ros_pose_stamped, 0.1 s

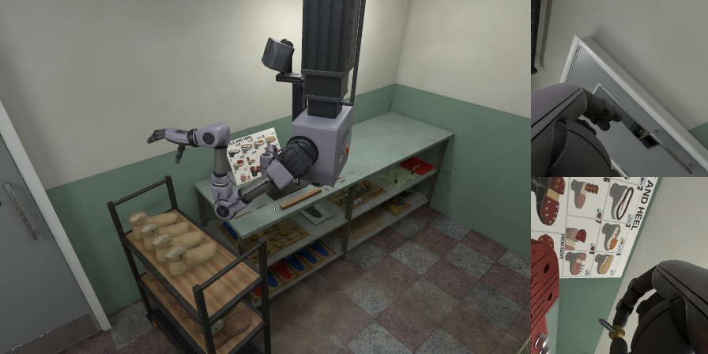R 397 -467 270, -42 -85 -32, 88 -47 9, 2, tips 15 33 108, 22 57 110, 5 44 66, -12 42 59, -28 39 53. L 513 339 673, 63 21 -75, -77 -1 -64, 96, tips 15 12 123, 26 -105 124, 5 -106 125, -16 -106 122, -40 -102 103. Base. Camera -308 1156 1232, 38 -75 -54, -90 -43 -3
right_pose: {position: {x: 0.3973, y: -0.4666, z: 0.2705}, orientation: {x: 0.710, y: 0.395, z: -0.481, w: 0.330}}
right_gripper: {position: 0.0020}
right_thumb: {thumb_x: 0.0151, thumb_y: 0.0335, thumb_z: 0.1085}
right_index: {index_x: 0.0218, index_y: 0.0570, index_z: 0.1096}
right_middle: {middle_x: 0.0050, middle_y: 0.0439, middle_z: 0.0661}
right_ring: {ring_x: -0.0116, ring_y: 0.0421, ring_z: 0.0585}
right_little: {little_x: -0.0276, little_y: 0.0395, little_z: 0.0531}
left_pose: {position: {x: 0.5134, y: 0.3394, z: 0.6730}, orientation: {x: -0.690, y: 0.632, z: -0.172, w: 0.307}}
left_gripper: {position: 0.0960}
left_thumb: {thumb_x: 0.0150, thumb_y: 0.0120, thumb_z: 0.1231}
left_index: {index_x: 0.0259, index_y: -0.1054, index_z: 0.1244}
left_middle: {middle_x: 0.0050, middle_y: -0.1062, middle_z: 0.1253}
left_ring: {ring_x: -0.0161, ring_y: -0.1063, ring_z: 0.1217}
left_little: {little_x: -0.0397, little_y: -0.1020, little_z: 0.1032}
base: {forward: 0.0000, left: 0.0000, turn_left: 0.000}

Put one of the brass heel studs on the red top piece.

right_pose: {position: {x: 0.3962, y: -0.4563, z: 0.2668}, orientation: {x: 0.718, y: 0.334, z: -0.529, w: 0.306}}
right_gripper: {position: 0.0000}
right_thumb: {thumb_x: 0.0161, thumb_y: 0.0380, thumb_z: 0.1070}
right_index: {index_x: 0.0218, index_y: 0.0525, index_z: 0.1071}
right_middle: {middle_x: 0.0050, middle_y: 0.0439, middle_z: 0.0663}
right_ring: {ring_x: -0.0117, ring_y: 0.0421, ring_z: 0.0587}
right_little: {little_x: -0.0276, little_y: 0.0395, little_z: 0.0533}
left_pose: {position: {x: 0.5135, y: 0.3394, z: 0.6730}, orientation: {x: -0.690, y: 0.633, z: -0.173, w: 0.307}}
